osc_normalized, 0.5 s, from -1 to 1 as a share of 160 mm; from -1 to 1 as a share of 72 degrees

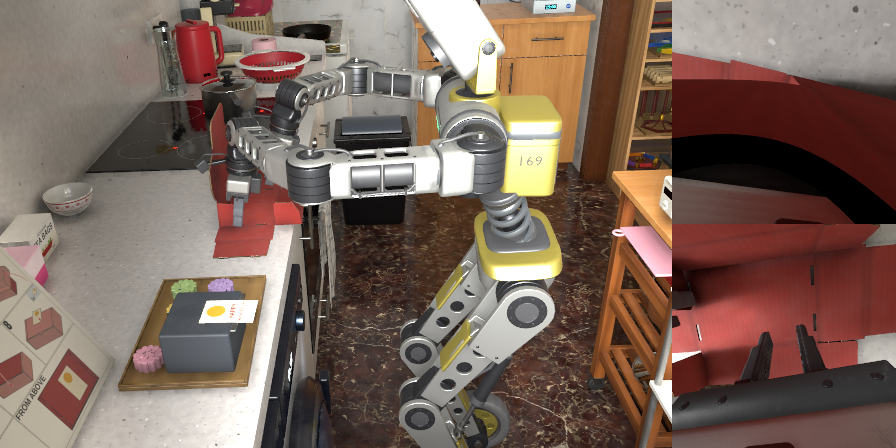R 501 -98 56, 32 7 -94, 22 -98 0, 30. L 549 51 18, 17 1 -99, 11 -99 1, 2. Base. Camera 174 1309 684, 11 -88 -47, -99 -10 -5

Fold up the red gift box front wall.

[-0.692, 0.112, -0.270, 0.063, -0.201, 0.171, 1.00, 0.000, 0.000, 0.000, 0.000, 0.000, 0.000, 1.00, 0.000, 0.000, 0.000]
